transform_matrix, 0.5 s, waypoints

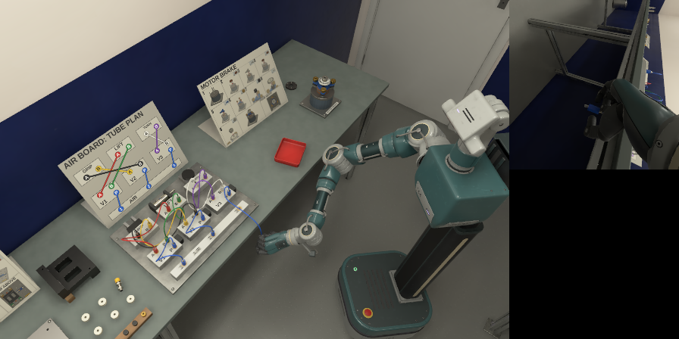R 618 -77 723, 48 -68 -54, 78 62 -9, 17, tips 17 24 107, 17 70 107, 6 43 74, -10 40 66, -22 39 60. Base. Camera 725 639 2100, -7 -61 -79, -99 10 0
matrix: -0.396 0.780 0.484 0.618 0.384 0.619 -0.685 -0.077 -0.834 -0.086 -0.545 0.723; gripper: 0.017; thumb: 0.017 0.024 0.107; index: 0.017 0.070 0.107; middle: 0.006 0.043 0.074; ring: -0.010 0.040 0.066; little: -0.022 0.039 0.060
base: 0.000 0.000 0.000

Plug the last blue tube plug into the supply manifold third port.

matrix: -0.396 0.778 0.488 0.625 0.384 0.623 -0.681 -0.085 -0.834 -0.083 -0.545 0.722; index: 0.017 0.070 0.108; ring: -0.010 0.041 0.066; little: -0.021 0.039 0.060
base: 0.000 0.000 -0.001
